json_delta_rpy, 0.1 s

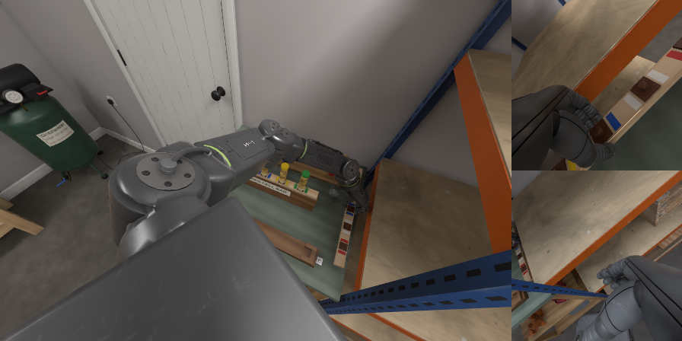R 264 -331 230, -14 87 -48, 76 -21 -62, 81, tips 13 -10 103, 18 89 104, 3 90 105, -11 90 102, -24 88 86. L 578 107 52, 0 1 -100, -36 93 1, 25, tips 14 -20 104, 17 -58 105, 3 -57 105, -11 -56 102, -23 -53 92. Base. Head 53 53. Camera 98 58 719, 36 49 -80, 80 -60 0

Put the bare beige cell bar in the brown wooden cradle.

{"left": {"position": {"x": -12.4, "y": 7.1, "z": 11.5}, "rotation": {"roll": -0.4, "pitch": 0.2, "yaw": -3.8}, "grip": 0.13}}
